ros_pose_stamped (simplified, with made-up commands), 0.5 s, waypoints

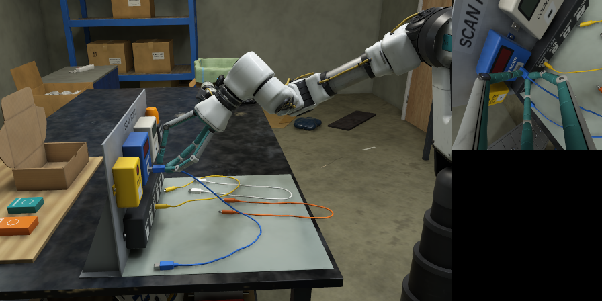R 675 -8 179, 68 8 -73, -72 -11 -69, 13, tips 0 -18 199, 7 7 200, -8 7 200. Camera 453 831 541, 9 -93 -36, -100 -9 -2
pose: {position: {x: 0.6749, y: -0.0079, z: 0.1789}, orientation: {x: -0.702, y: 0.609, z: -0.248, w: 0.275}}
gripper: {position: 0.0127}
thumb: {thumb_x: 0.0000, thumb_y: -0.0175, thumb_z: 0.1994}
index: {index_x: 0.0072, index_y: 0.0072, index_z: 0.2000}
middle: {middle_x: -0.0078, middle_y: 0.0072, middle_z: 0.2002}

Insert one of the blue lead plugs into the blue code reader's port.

pose: {position: {x: 0.6851, y: -0.0069, z: 0.1811}, orientation: {x: -0.703, y: 0.607, z: -0.251, w: 0.273}}
gripper: {position: 0.0008}
thumb: {thumb_x: 0.0000, thumb_y: -0.0177, thumb_z: 0.1991}
index: {index_x: -0.0053, index_y: 0.0035, index_z: 0.1957}
middle: {middle_x: 0.0048, middle_y: 0.0042, middle_z: 0.1961}
